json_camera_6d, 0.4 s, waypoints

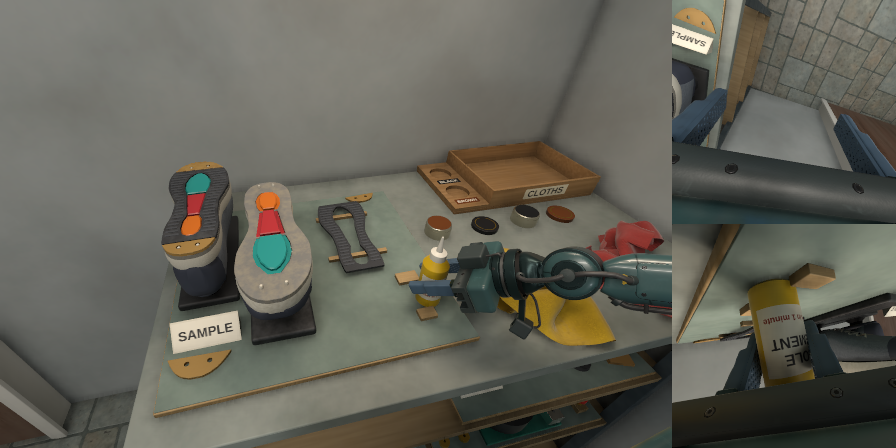R 146 90 553, -72 14 67, -52 53 -67, 40. L -408 6 280, 0 79 62, -94 21 -26, 110. Base. Head -19 38. Camera 469, 0 -79 -62
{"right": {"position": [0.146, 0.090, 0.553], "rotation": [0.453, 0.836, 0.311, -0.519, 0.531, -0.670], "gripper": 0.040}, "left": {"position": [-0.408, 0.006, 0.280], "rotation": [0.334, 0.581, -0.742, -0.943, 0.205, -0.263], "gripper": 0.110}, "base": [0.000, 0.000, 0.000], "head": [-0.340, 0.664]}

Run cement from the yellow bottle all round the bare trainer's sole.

{"right": {"position": [0.146, 0.034, 0.508], "rotation": [0.517, 0.710, 0.478, -0.402, 0.695, -0.597], "gripper": 0.033}, "left": {"position": [-0.408, 0.006, 0.280], "rotation": [0.334, 0.581, -0.742, -0.943, 0.205, -0.263], "gripper": 0.110}, "base": [0.000, 0.000, 0.000], "head": [-0.339, 0.664]}
